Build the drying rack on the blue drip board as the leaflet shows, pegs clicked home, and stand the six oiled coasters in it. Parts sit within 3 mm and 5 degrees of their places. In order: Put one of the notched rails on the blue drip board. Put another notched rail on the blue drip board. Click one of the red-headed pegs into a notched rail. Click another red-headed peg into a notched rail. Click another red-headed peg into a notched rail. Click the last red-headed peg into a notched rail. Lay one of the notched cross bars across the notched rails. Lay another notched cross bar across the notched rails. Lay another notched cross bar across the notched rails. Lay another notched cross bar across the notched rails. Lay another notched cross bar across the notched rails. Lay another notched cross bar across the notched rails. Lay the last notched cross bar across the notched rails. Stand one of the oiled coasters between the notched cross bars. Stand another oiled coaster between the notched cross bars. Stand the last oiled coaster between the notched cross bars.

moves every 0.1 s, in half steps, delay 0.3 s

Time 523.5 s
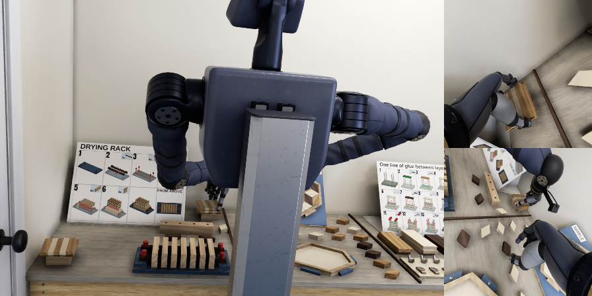C513 R563623586500600500421500562015t515526624i515568626m506543574r490540566l479539559e652537557 L506641629479597493527499404084t515502624i524403625m506403625r490460564l479460557e473590545

L482442412512466460500r500500497l500500498
L478446388516464458500
L478454376520468458500r500499497l500500498
L480464374524476460500
L482470372524484462500
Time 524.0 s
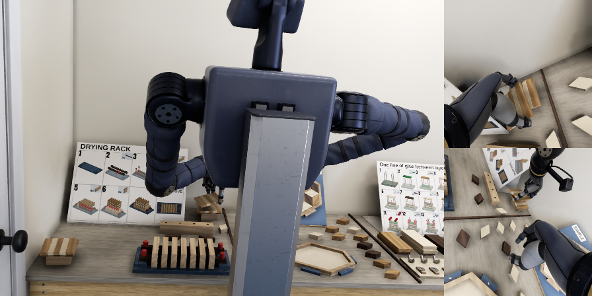C513 R563624587500600500421500562015t515526624i515568626m506543574r490540566l479539559e652537557 L505630618500600498544498410084t515502624i524404625m507403625r491460560l479460554e463596536

L482476372524492462500r499499499l500499499
L480480372526500462500
L482484370528512462500
L484488372528520460500r500498499l500499499e382398330
L486492382524528460500
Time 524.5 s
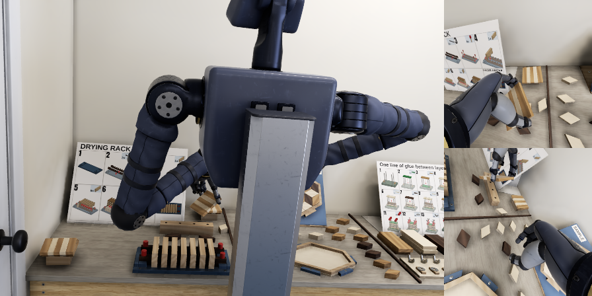C513 R563623586500600500421500562015t515526624i515568626m506543574r490540566l479539559e652537557 L501619584536590523559496420084t515502624i524404625m507403625r490459557l479459552e449605496

L490498392520534462500
L496508404518538462500
L500520412516542460500
L502526434512536466500
L506530464506526476500
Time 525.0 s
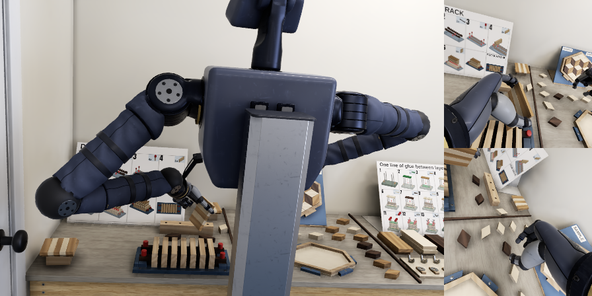C513 R563623586500600500421500562015t515526624i515568626m506543574r490540566l479539559e652537557 L498615550571564530540498409084t515502624i524404625m506403625r490457556l478458551e421578454

L506524486502516486500
L502514496502508494500
hold
L502500500
hold
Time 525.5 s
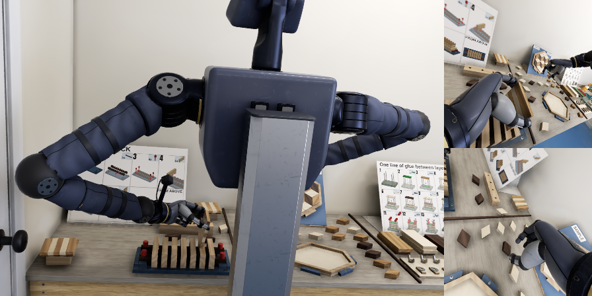C513 R563623586500600500421500562015t515526624i515568626m506543574r490540566l479539559e652537557 L500621535591540511512500401084t515502624i524404625m506403625r490457556l478458551e416568449

hold
L500500500
hold
hold
L512504502498500504500
